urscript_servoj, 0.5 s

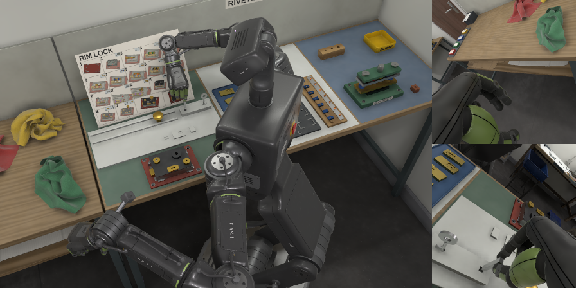R joints 65 51 -73 75 114 -97 -109, 426 -284 914, -4 4 -100, -66 75 5, 0, tips 15 36 124, 16 55 126, 6 45 65, -10 41 58, -21 41 52. L joints 87 119 -74 123 95 -63 6, 300 484 1101, 0 -1 -100, -100 0 0, 36, tips 15 -21 125, 24 -72 126, 6 -72 126, -10 -40 66, -22 -39 60. Torso joints 469. Base. Camera -233 861 2169, 27 -59 -76, -92 -39 -2
servoj([1.1351, 0.8915, -1.2728, 1.3094, 1.9830, -1.6906, -1.9017]) # right
rq_move(255) # right
set_thumb([0.015, 0.036, 0.124]) # right
set_index([0.016, 0.055, 0.126]) # right
set_middle([0.006, 0.045, 0.065]) # right
set_ring([-0.010, 0.041, 0.058]) # right
set_little([-0.021, 0.041, 0.052]) # right
servoj([1.5162, 2.0685, -1.2863, 2.1448, 1.6661, -1.1071, 0.1032]) # left
rq_move(158) # left
set_thumb([0.015, -0.021, 0.125]) # left
set_index([0.024, -0.072, 0.126]) # left
set_middle([0.006, -0.072, 0.126]) # left
set_ring([-0.010, -0.040, 0.066]) # left
set_little([-0.022, -0.039, 0.060]) # left
set_torso([0.469])
set_base([0.000, 0.000, 0.0000])

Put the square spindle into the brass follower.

servoj([1.1448, 0.8941, -1.2544, 1.4535, 1.9928, -1.6528, -1.7487]) # right
set_thumb([0.016, 0.046, 0.122]) # right
set_index([0.017, 0.046, 0.123]) # right
set_ring([-0.011, 0.043, 0.057]) # right
servoj([1.5162, 2.0687, -1.2868, 2.1443, 1.6664, -1.1066, 0.1023]) # left
set_ring([-0.010, -0.040, 0.065]) # left
set_little([-0.021, -0.039, 0.059]) # left
set_base([0.000, 0.000, -0.0001])
